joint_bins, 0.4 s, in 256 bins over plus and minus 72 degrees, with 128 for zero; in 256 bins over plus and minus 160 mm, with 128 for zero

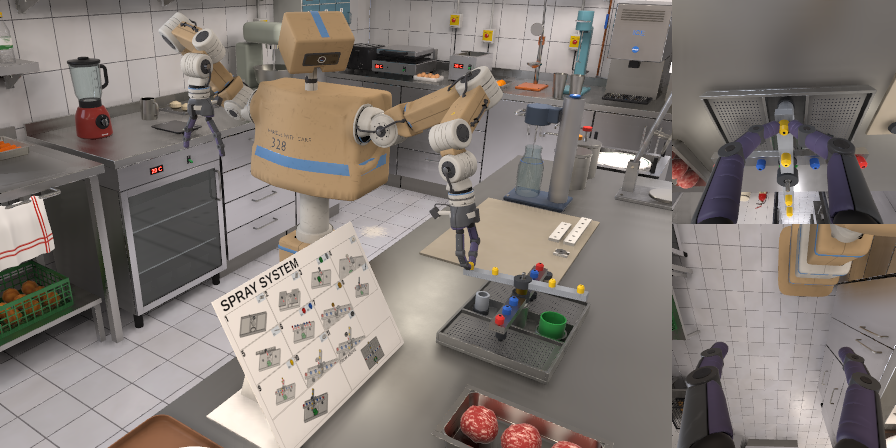R joints 150 26 -110 119 -71 49 92, 288 -193 289, 0 0 -100, 0 100 0, 126, tips 0 -74 146, 0 74 147. L joints 4 121 -24 108 -64 10 104, 239 633 134, 3 24 -97, -100 3 -2, 7, tips 0 12 145, 0 -12 146. Torso joints 549. Base. Camera 1450 1062 774, -76 -51 -40, -56 83 1

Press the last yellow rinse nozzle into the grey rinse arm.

128 128 128 129 128 128 128 255 128 128 128 128 128 128 128 128 128 117 127 143 118 0 128 128 128 128 128 128 128 128 128 128
